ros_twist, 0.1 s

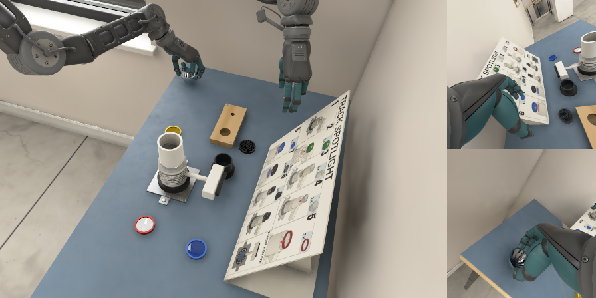R 298 234 36, 1 1 -100, 92 39 1, 43, tips 15 17 124, 24 75 125, 6 74 125, -10 40 62. L 678 135 202, -2 3 -100, -62 79 3, 71, tips 15 -4 125, 23 -90 126, 6 -90 126, -10 -40 66. Base. Camera 893 -536 788, -32 56 -76, 84 54 4

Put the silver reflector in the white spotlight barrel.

right_twist: {linear: {x: 0.032, y: -0.058, z: 0.120}, angular: {x: 0.00, y: 0.00, z: 0.00}}
right_gripper: {position: 0.028}
right_thumb: {thumb_x: 0.000, thumb_y: 0.000, thumb_z: 0.000}
right_index: {index_x: 0.000, index_y: 0.000, index_z: 0.000}
right_middle: {middle_x: 0.000, middle_y: 0.000, middle_z: 0.000}
right_ring: {ring_x: 0.000, ring_y: 0.000, ring_z: -0.009}
left_twist: {linear: {x: 0.000, y: 0.000, z: 0.000}, angular: {x: 0.00, y: 0.00, z: 0.00}}
left_gripper: {position: 0.071}
left_thumb: {thumb_x: 0.000, thumb_y: 0.000, thumb_z: 0.000}
left_index: {index_x: 0.000, index_y: 0.000, index_z: 0.000}
left_middle: {middle_x: 0.000, middle_y: 0.000, middle_z: 0.000}
left_ring: {ring_x: 0.000, ring_y: 0.000, ring_z: 0.000}
cmd_vel: {linear: {x: 0.000, y: 0.000}, angular: {z: 0.00}}
